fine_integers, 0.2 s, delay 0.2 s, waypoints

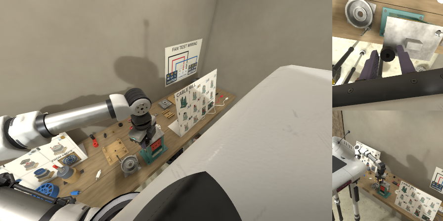R 478 -158 177, 0 1 -100, 39 -92 0, 36. Base. Camera 231 -54 608, 54 -48 -69, -66 -75 0
47751,-15765,17715,-30722,-6305,-72,3634,0,0,0

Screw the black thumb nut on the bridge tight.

47740,-15771,17714,-29494,-10646,-60,1907,0,-17,1
